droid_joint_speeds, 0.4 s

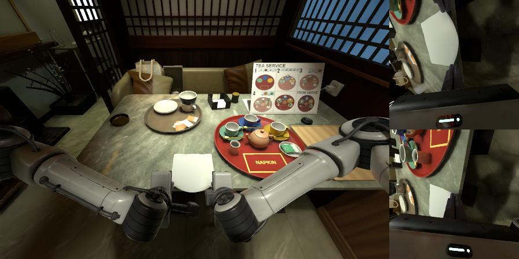R joints 82 24 -115 131 -149 92 28, 404 -80 24, 62 -1 -78, -78 1 -62, 2. L joints 81 26 -113 132 30 -91 24, 405 81 28, 62 -1 -79, -79 1 -62, 2. Torso joints 287. Base. Camera 154 -2 514, 75 -1 -66, -2 -100 0

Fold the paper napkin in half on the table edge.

[0.35, 0.19, 0.41, -0.28, 1.01, -0.39, -0.63, 0.97, 0.31, 0.16, 0.45, -0.31, 1.03, 0.31, -0.63, 0.97, 0.000, 0.000, 0.000, 0.000]
